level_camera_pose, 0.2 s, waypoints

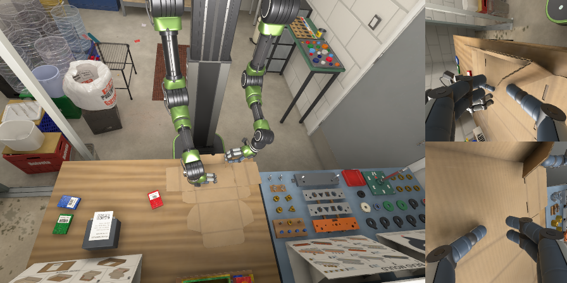R 111 1021 436, 65 74 19, 75 -66 1, 28, tips 0 -23 145, 12 23 147, -12 23 147. L 207 969 545, -81 56 -16, 57 82 1, 30, tips 0 24 146, 12 -23 147, -12 -24 147. Base. Camera 1853, 10 82 56, 99 -12 0
R528755359565574519575434501028t500500500i500500500m500500500 L552742386419556484557582501030t500500500i500500500m500500500 B500500500

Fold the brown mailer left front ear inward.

R528758359565574519575434501062t500467502 L545746392419556484557582501029t500499500
